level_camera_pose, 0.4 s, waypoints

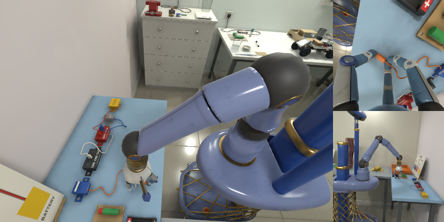R -71 603 212, -6 100 0, -99 -6 11, 19, tips 0 -40 147, 6 2 145, -6 2 148. Base. Camera 635, 4 72 69, 100 -6 0
R482651303494600500401494511019t500500500i500500500m500500500 B500500500

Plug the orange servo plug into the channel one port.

R482645303494600500401494511004i498500499m504499498
